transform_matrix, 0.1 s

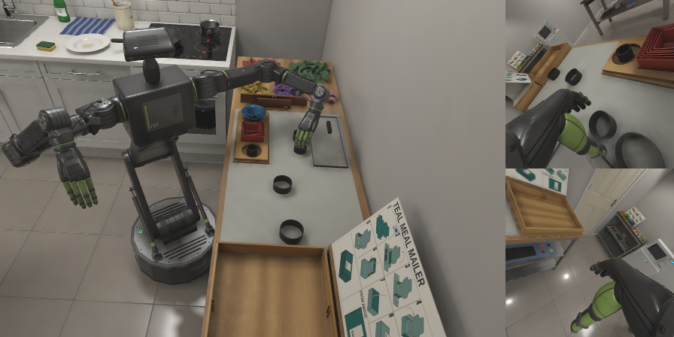R 434 -372 309, 0 0 -100, 100 0 0, 96, tips 15 -12 123, 21 106 124, 4 106 125, -13 107 122, -28 104 102. L 348 558 78, 1 0 -100, -44 90 0, 83, tips 15 3 125, 21 -96 126, 4 -96 125, -12 -96 121, -28 -97 106. Base. Camera 1324 -383 1140, -60 41 -69, 53 85 5
right matrix: 0.001 1.000 -0.002 0.434 1.000 -0.001 0.000 -0.372 0.000 -0.002 -1.000 0.309; gripper: 0.096; thumb: 0.015 -0.012 0.123; index: 0.021 0.106 0.124; middle: 0.004 0.106 0.125; ring: -0.013 0.107 0.122; little: -0.028 0.104 0.102
left matrix: -0.897 -0.442 0.008 0.348 -0.442 0.897 0.000 0.558 -0.007 -0.004 -1.000 0.078; gripper: 0.083; thumb: 0.015 0.003 0.125; index: 0.021 -0.096 0.126; middle: 0.004 -0.096 0.125; ring: -0.012 -0.096 0.121; little: -0.028 -0.097 0.106
base: 0.000 0.000 0.000

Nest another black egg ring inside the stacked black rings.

right matrix: 0.001 1.000 -0.002 0.434 1.000 -0.001 0.001 -0.372 0.001 -0.002 -1.000 0.309
left matrix: -0.897 -0.442 0.007 0.345 -0.442 0.897 0.000 0.557 -0.007 -0.003 -1.000 0.061; gripper: 0.075; thumb: 0.015 -0.001 0.125; index: 0.021 -0.092 0.126; middle: 0.004 -0.091 0.125; ring: -0.012 -0.090 0.121; little: -0.028 -0.093 0.108
